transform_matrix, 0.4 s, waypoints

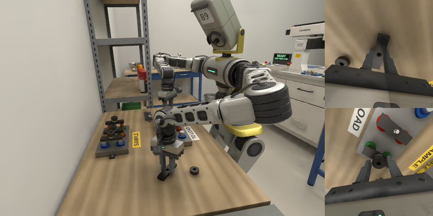R 328 -56 107, 0 0 -100, 71 71 0, 42. L 405 298 14, 0 0 -100, 73 -68 0, 26. Base. Camera 494 814 440, -14 -93 -33, -99 17 -4
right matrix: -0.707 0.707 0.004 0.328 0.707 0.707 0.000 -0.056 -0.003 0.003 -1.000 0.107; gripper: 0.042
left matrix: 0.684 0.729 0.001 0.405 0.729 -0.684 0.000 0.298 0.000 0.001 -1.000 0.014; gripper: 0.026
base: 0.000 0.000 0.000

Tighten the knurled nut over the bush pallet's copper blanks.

right matrix: -0.996 -0.086 0.004 0.328 -0.086 0.996 0.003 -0.056 -0.004 0.003 -1.000 0.107
left matrix: 0.684 0.729 0.001 0.405 0.729 -0.684 -0.001 0.298 0.000 0.002 -1.000 0.014; gripper: 0.001
